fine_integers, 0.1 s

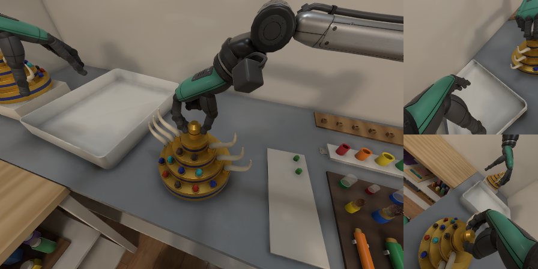R 464 -6 158, -1 0 -100, 31 95 0, 23, tips 15 28 124, 24 66 125, 6 66 125, -9 40 60, -21 40 55. L 563 303 223, 0 0 -100, -79 61 0, 96, tips 15 12 123, 21 -106 124, 4 -106 125, -13 -107 122, -28 -104 102. Base. Head -3 31. Camera 200 -5 405, 70 -4 -72, -5 -100 1
46414,-598,15751,-4976,-30963,40,2315,1499,2777,12421,2371,6567,12492,608,6617,12494,-938,3991,6046,-2117,3982,5474,56289,30308,22299,13865,-28160,21,9600,1509,1201,12308,2108,-10568,12423,399,-10622,12529,-1253,-10688,12155,-2814,-10439,10221,0,0,0,-521,5404

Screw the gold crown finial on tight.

46453,-593,15787,-11589,-29226,8,825,1562,4072,12106,2266,5916,12320,594,6031,12311,-1038,3991,5746,-2117,4082,5274,56267,30312,22319,13867,-28164,23,9600,1509,1201,12308,2108,-10567,12423,399,-10622,12529,-1253,-10688,12155,-2814,-10439,10221,-3,-2,-1,-523,5401
